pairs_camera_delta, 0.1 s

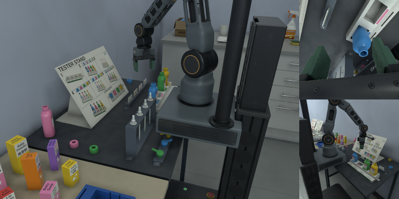R -29 -161 1262, -1 90 45, 93 -16 34, 74. Base. Camera 609, 2 -90 -44

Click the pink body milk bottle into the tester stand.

position x=-37 y=+12 z=-44 rotation rx=-0.3 ry=-9.2 rz=-3.9 | base forward=+0 left=+0 turn_left=+0.0
